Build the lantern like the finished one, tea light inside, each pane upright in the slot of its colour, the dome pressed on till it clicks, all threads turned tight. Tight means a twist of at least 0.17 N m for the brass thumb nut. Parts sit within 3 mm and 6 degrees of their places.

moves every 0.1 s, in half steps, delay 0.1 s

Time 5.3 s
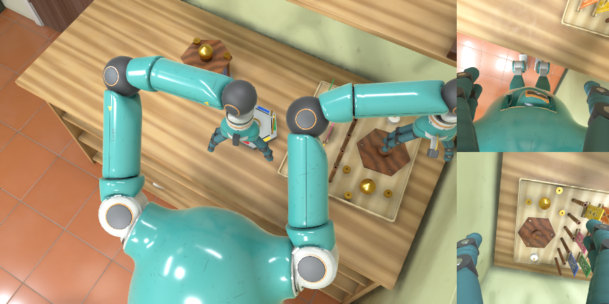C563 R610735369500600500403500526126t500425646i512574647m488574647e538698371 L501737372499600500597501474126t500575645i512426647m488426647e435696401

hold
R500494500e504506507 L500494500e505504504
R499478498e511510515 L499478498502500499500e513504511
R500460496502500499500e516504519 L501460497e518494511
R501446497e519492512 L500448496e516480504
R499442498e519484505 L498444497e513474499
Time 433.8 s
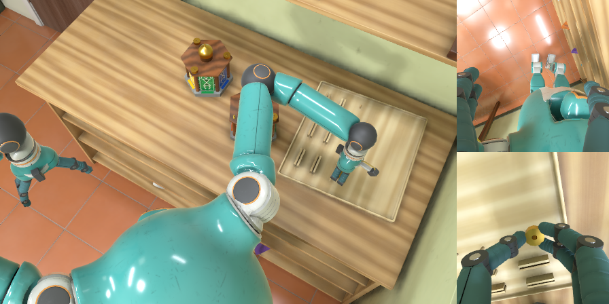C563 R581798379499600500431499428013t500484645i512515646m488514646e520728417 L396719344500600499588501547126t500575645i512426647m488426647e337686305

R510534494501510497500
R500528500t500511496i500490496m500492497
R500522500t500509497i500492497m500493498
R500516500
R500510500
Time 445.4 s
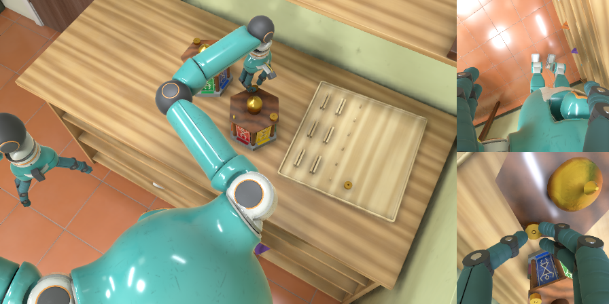C563 R514772449496600498418496444010t500487645i512514646m488514646e460722402 L396719344500600499588501547126t500575645i512426647m488426647e337686306

Rt500508497i500494498m500494498
Rt500503499i500499500m500498500
Rt500509496i500493498m500493498
R500500500500524500500t500496501i500501501m500501501
R499502498500568500500t500495502
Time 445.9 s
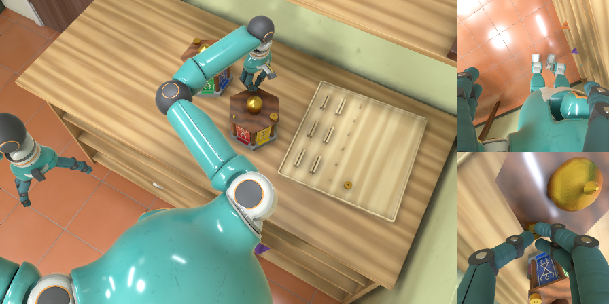C563 R514772449496600498414496449000t500494643i512508645m488508645e460722402 L396719344500600499588501547126t500575645i512426647m488426647e337686306

R501502497500598500500
R501500497500606500500e495496496
R499500498500608500500
R497500499500608500500
R497500499500608500500
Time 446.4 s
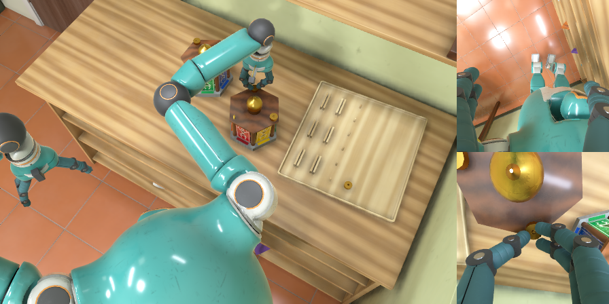C563 R514772449496600502414496551006t500488645i512511646m488511646e458722401 L396719344500600499588501547126t500575645i512426647m488426647e337686305

R499498498500608500500
R499500498500608500500
R498500501500608500500
R498500501500608500500
R498500501500608500500
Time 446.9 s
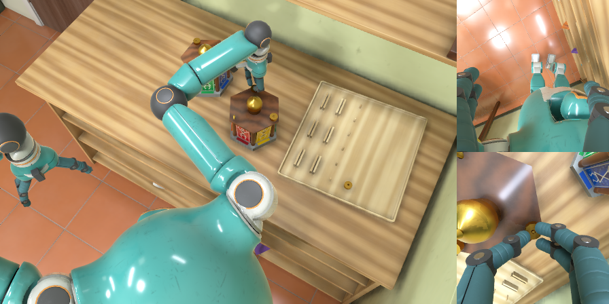C563 R514772449500600504497496600006t500488645i512511646m488511646e456724399 L396719344500600499588501547126t500575645i512426647m488426647e337686305

R498502501500608500500
R498504501500608500500
R498506501500586500500
R498508501501542502500
R500508500501484502500
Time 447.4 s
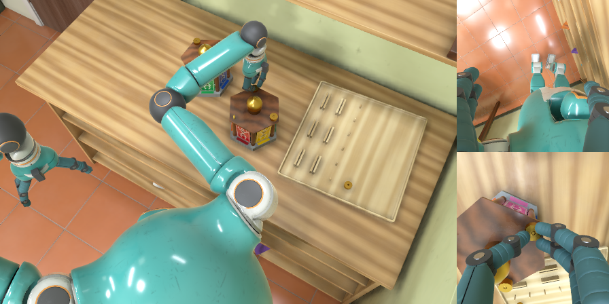C563 R513773449502600504560495580005t500488645i512511646m488511646e455726398 L396719344500600499588501547126t500575645i512426647m488426647e337686305

R502504499500428500500e501494502
R502504499500394500500
R502504499500384500500i500500501m500501501
R502504499500380500500
R502504499498380501500
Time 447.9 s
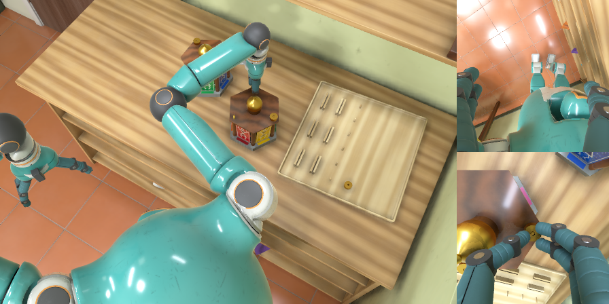C563 R514773449499600505468495595006t500488645i512512647m488511647e456725399 L396719344500600499588501547126t500575645i512426647m488426647e337686306

R501504497497380499500e508492507
R501504497499380498500i500499500
R502504499500380500500
R503504501498380501500
R503504501499382498500
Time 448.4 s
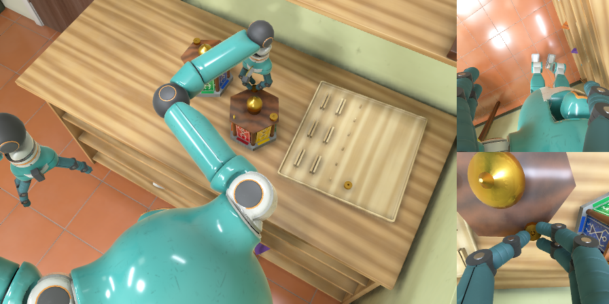C563 R514773449496600501403495525006t500488645i512512647m488512647e459723401 L396719344500600499588501547126t500575645i512426647m488426647e337686306

R502504499499380498500i500498500
R502504499500380500500
R503504501500382500500
R503504501500380500500e503496501
R503504501499380498500
